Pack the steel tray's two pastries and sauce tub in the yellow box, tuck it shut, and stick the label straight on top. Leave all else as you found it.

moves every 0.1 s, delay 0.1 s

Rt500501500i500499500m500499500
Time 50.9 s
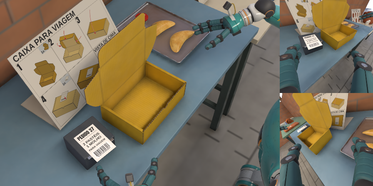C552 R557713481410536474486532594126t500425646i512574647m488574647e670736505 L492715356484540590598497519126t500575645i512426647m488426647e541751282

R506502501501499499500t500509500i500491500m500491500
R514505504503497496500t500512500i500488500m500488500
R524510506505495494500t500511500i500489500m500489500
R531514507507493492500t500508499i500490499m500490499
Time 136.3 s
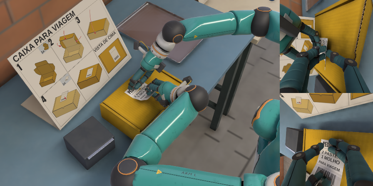C552 R495728439447582480543547577010t500485646i512514647m488510645e598684469 L513726428456566561553574458000t500506644i512493646m488493646e495680332

Rm500505502
Rm500506503
R500505499m500507503
R500508499m500508503
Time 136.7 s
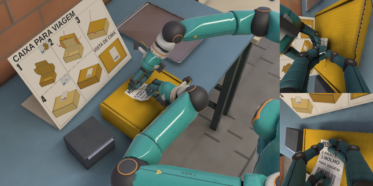C552 R495728439447582480543547577010t500485646i512514647m488510645e598684469 L513726428456566561553574458000t500506644i512493646m488493646e495680332

R500509499m500509503
R500510499m500510504
Rm500512505
Rm500513505
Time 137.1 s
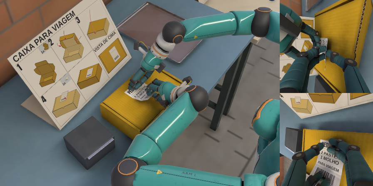C552 R495728439447582480543547578009t500485646i512514647m488508644e599684469 L513726428456566561553574458000t500506644i512493646m488493646e495680332

Rm500515506
Rm500516506
R500509498m500517507 Lt500494498i500508497m500505498
R500510498m500518507 L498499501t500498499i500503499m500502499
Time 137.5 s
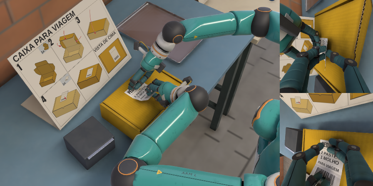C552 R495728439447582480543547578009t500485646i512514647m488509644e598684469 L513726428456566561553574458000t500506644i512493646m488493646e495680332

R500511498m500519507 L498498501t500501500i500499500m500499500
Rm500520507 L497497502t500502500i500498500m500498500
Rm500521507 Lt500503500i500497500m500496500
Rm500522507 L497498501t500505500i500496500m500495500
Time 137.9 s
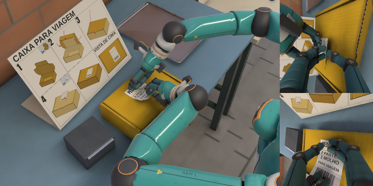C552 R495728439447582480543547578009t500485646i512514647m488509645e598684469 L512725428456566561553574458000t500508644i512491646m488491646e495679332

R500512499m500523507 L497498501t500510500i500493500m500493500
Rm500524507 L497498501t500511501i500493501m500494501
Rm500525507 L498499501t500510501
Rm500526507 L500499500t500507501
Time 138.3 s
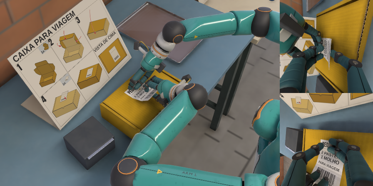C552 R495728439447582480543547578009t500485646i512514647m488509645e598684469 L512724428456566561552574458017t500519645i512485647m488485647e495679332

Rm500527507 L501500498m500498500
Rm500528507 L502500498i500499500m500499500
Rm500529507 L504500497t500499500
Rm500530507 L505500496t500498500
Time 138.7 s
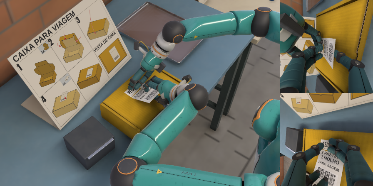C552 R495728439447582480543547577010t500485646i512514647m488510645e598684469 L512724428456566561552574458022t500523646i512483647m488483647e495679332

R500512500m500531507 L506500496t500497500
L507499495t500497499
R500512500m500532506 L508499495t500497499
Rm500532506 L509499494t500497498
